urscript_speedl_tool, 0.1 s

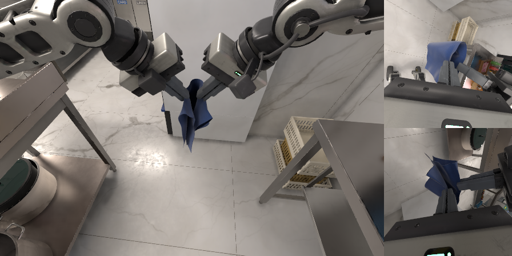R 26 232 305, -52 81 27, -84 -54 0, 2. L -22 233 305, 53 80 27, 84 -55 -1, 2. Base. Head 0 49. Camera 473, 0 75 66, 100 0 0

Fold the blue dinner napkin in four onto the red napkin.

speedl(in_tool([0.000, 0.000, 0.000, 0.00, 0.00, 0.00]), a=5) # right
rq_move(255) # right
speedl(in_tool([0.000, 0.000, 0.000, 0.00, 0.00, 0.00]), a=5) # left
rq_move(252) # left
set_base([0.175, -0.004, -0.57])
set_head([0.00, 0.00])
